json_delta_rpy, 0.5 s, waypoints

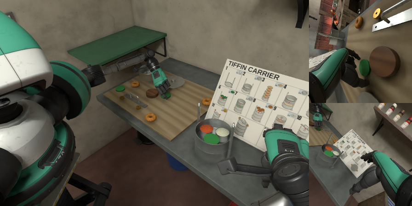R 651 38 278, 8 38 -92, 20 90 39, 96, tips 15 -12 123, 21 106 124, 4 106 125, -13 107 122, -28 104 102. L 318 653 32, 40 10 -91, -20 98 2, 48, tips 15 -3 124, 15 -90 125, 6 -43 74, -10 -40 66, -21 -39 59. Base. Camera 483 -313 706, -19 78 -60, 98 16 -10

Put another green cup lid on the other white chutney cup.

{"right": {"position": {"x": 0.0, "y": -0.3, "z": 0.0}, "thumb": {"thumb_x": -0.1, "thumb_y": 0.1, "thumb_z": 0.0}, "index": {"index_x": 0.0, "index_y": -0.1, "index_z": 0.0}, "ring": {"ring_x": 0.0, "ring_y": -0.1, "ring_z": 0.0}}, "left": {"position": {"x": 0.2, "y": 0.1, "z": -7.4}, "rotation": {"roll": 0.1, "pitch": 0.0, "yaw": 0.0}, "grip": 0.42, "thumb": {"thumb_x": 0.0, "thumb_y": -5.2, "thumb_z": 0.0}, "index": {"index_x": 0.4, "index_y": 6.0, "index_z": -0.1}, "middle": {"middle_x": 0.0, "middle_y": 0.1, "middle_z": -0.1}, "ring": {"ring_x": 0.0, "ring_y": 0.0, "ring_z": -0.1}, "little": {"little_x": 0.3, "little_y": 0.0, "little_z": -0.6}}}
